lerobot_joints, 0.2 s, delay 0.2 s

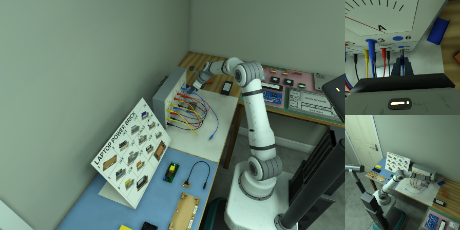R joints 51 34 89 34 42 -72, 539 -459 80, 50 -1 -87, -3 -100 0, 10. Torso joints 411. Base. Camera 225 673 965, 27 -68 -68, -94 -35 -1
{"j1.pos": 51.1, "j2.pos": 33.7, "j3.pos": 88.8, "j4.pos": 34.2, "j5.pos": 42.3, "j6.pos": -71.9, "grip.pos": 9, "t1.pos": 410.6, "forward.pos": 0.0, "left.pos": 0.0, "turn_left.pos": 0.0}

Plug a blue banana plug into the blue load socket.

{"j1.pos": 50.4, "j2.pos": 34.6, "j3.pos": 87.3, "j4.pos": 34.1, "j5.pos": 42.6, "j6.pos": -71.3, "grip.pos": 0, "t1.pos": 410.6, "forward.pos": -0.1, "left.pos": 0.0, "turn_left.pos": 0.0}
